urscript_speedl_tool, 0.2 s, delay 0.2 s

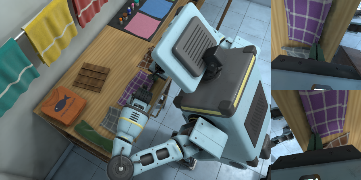R 96 989 613, -17 98 10, -84 -20 50, 3. L -19 989 416, -18 98 11, 84 21 -50, 3. Base. Camera 1811, -1 88 48, 100 2 0

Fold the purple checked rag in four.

speedl(in_tool([0.000, -0.003, 0.004, 0.00, 0.00, 0.00]), a=5) # right
rq_move(245) # right
speedl(in_tool([0.000, 0.000, 0.000, 0.00, 0.00, 0.00]), a=5) # left
rq_move(245) # left
set_base([0.000, 0.000, 0.00])
